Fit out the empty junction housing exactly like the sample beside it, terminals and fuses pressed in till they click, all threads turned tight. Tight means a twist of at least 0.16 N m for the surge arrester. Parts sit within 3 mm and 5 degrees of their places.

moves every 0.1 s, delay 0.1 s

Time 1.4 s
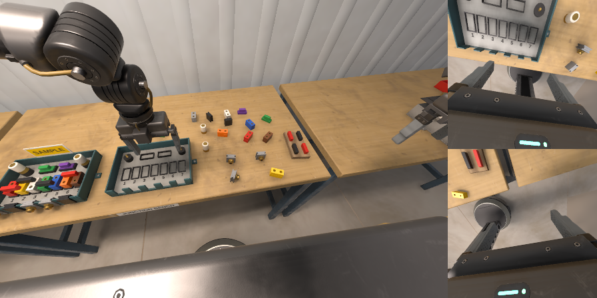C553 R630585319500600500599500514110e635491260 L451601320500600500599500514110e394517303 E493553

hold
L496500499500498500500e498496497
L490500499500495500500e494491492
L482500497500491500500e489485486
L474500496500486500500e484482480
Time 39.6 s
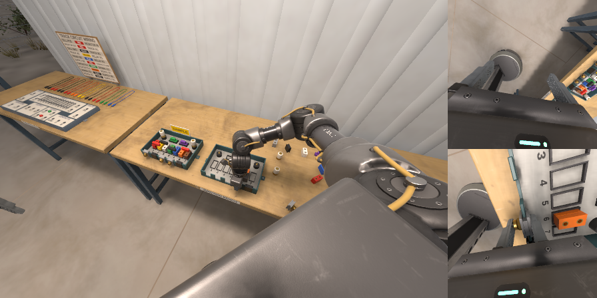C549 R517686346500600501536499593031e571588353 L374602268500600500506500600110e356516212 E472549

hold
hold
hold
hold
R500502500499499500511
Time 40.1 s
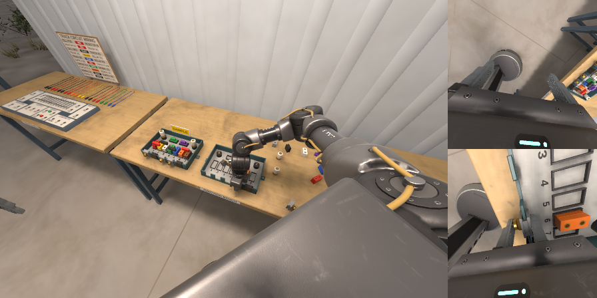C548 R517686346500600501536499593031e570589354 L374602268500600500506500600110e356516212 E472549

hold
hold
hold
R500494500
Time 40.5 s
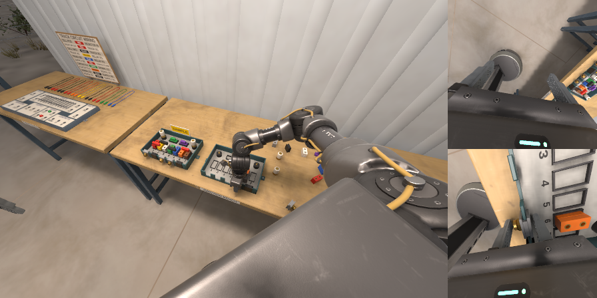C549 R517687346500600500535500594042e570589353 L374602268500600500506500600110e356516212 E472549

R501484499
R508475498500501501500
R520470496e523478502
R535474493500501500509
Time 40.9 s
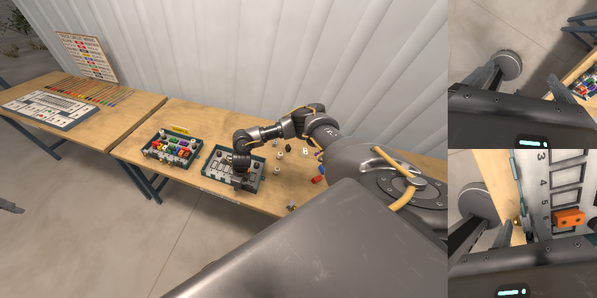C549 R519680345500600500536500593042e575584354 L374602268500600500506500600110e356516212 E472549

R548485491500502500500
R555497489
R559500488500502500500
R558500488500502500500
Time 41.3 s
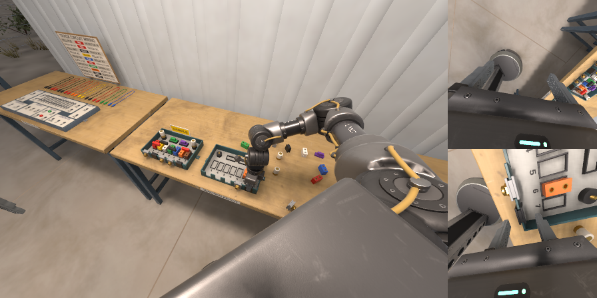C549 R538675342499600500538500593051e595579349 L374602268500600500506500600110e356517212 E472549

R557500488500502500500
R558500488500502499500
R558500488500502500500
R557500488500502500500
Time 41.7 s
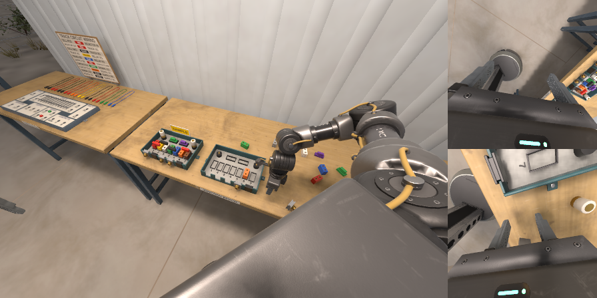C549 R560675337500600501540499592051e616574337 L374602268500600500506500600110e356517212 E472549

R559500488500502500500
R558500488500502500500
R558500489500502500500
R558500489500502500500
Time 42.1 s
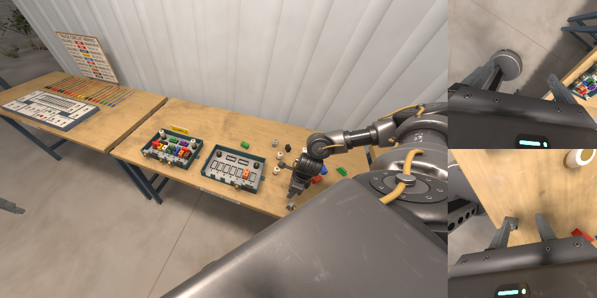C549 R583675333500600500543500590051e632565321 L374602268500600500506500600110e356517212 E472549

R558500489500502500500
R556500488500502500500
R555501488500502500500
R546503491e512486478
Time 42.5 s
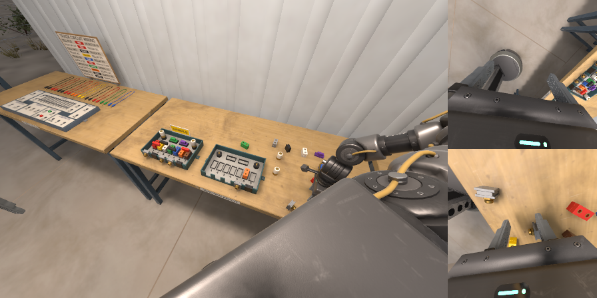C549 R606676329500600500545500589051e640555309 L374602268500600500506500600110e356516212 E472549

R532508494500501500500
R516509497
R508507498
R502503500
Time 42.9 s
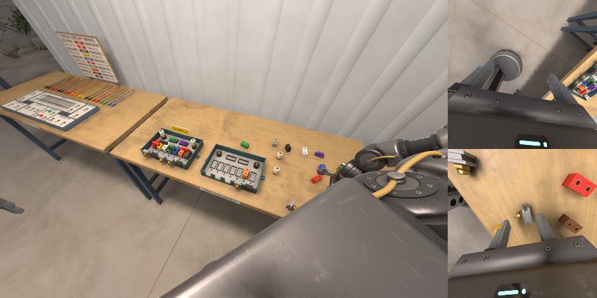C549 R617678327500600500546500589051e641554306 L374601268500600500506500600110e356516212 E472549

R501501500
hold
hold
hold
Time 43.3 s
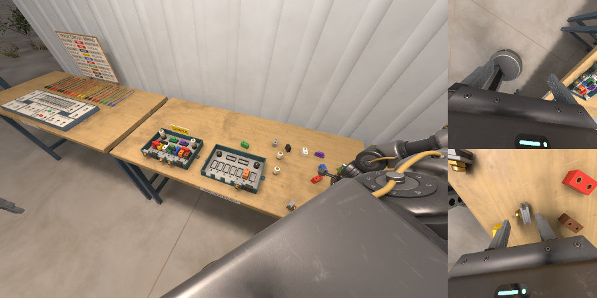C549 R618678327500600500546500589051e642554306 L374602268500600500506500600110e356516212 E472549

R499506500
R499513501
R499520500
R500522500
